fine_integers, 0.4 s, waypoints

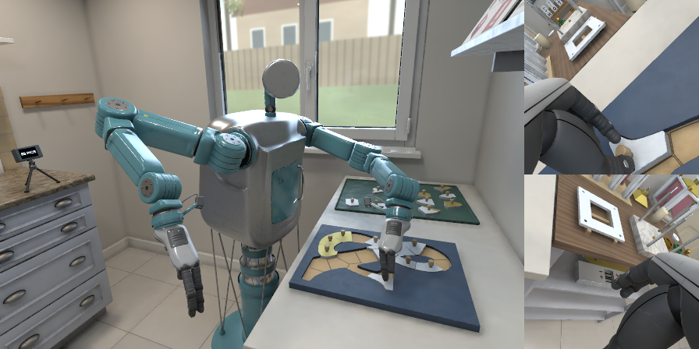R 198 -540 122, -5 0 -100, 88 -47 -5, 96, tips 15 -12 123, 21 106 124, 4 106 125. L 518 -167 48, 0 0 -100, -10 99 0, 9, tips 15 -30 125, 15 -64 126, 7 -43 72. Base. Camera 635 -908 527, -52 80 -28, 84 54 -4
19816,-53974,12216,-26704,-15992,649,9600,1502,-1203,12307,2122,10564,12425,404,10633,12533,51810,-16683,4804,-1616,31364,-2,876,1522,-2968,12455,1499,-6387,12590,670,-4300,7227,0,0,0

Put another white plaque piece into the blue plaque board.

19812,-53972,12215,-26704,-15993,650,9600,1500,-1198,12309,2123,10560,12426,403,10630,12534,51838,-16680,7443,-1652,31360,-8,859,1525,-2981,12455,1472,-6325,12592,574,-4304,7395,2,-3,-1
